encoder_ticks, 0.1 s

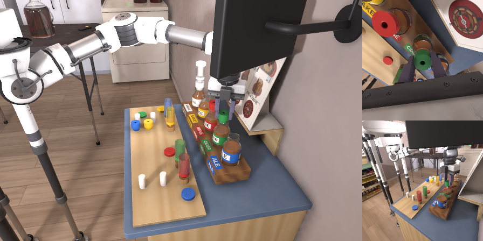R joints -43 105 96 78 74 87 72, 838 34 168, 1 0 -100, 96 -28 1, 33. Torso joints 623. Base. Camera 674 -652 606, 3 83 -56, 100 -3 1
1564,3244,3136,2935,2893,3043,2869,33,623,0,0,2048

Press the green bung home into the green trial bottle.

1567,3224,3122,2929,2912,3057,3141,26,622,0,0,2048
